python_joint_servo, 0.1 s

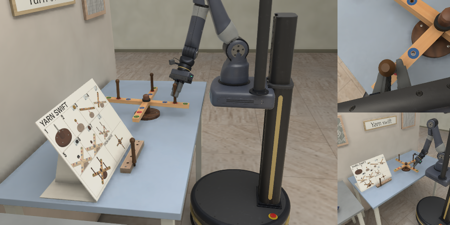R joints -14 33 133 112 27 22, 339 167 118, 27 50 -83, 89 -46 2, 13. Torso joints 578. Base. Camera 19 1650 670, 21 -89 -39, -98 -22 -4
arm.servo_j([-0.250, 0.572, 2.319, 1.957, 0.463, 0.390])
arm.gripper.move(0.013)
torso.move(0.578)
base.move(0.000, 0.000, 0.000)

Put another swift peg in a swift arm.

arm.servo_j([-0.254, 0.577, 2.315, 1.955, 0.458, 0.396])
arm.gripper.move(0.003)
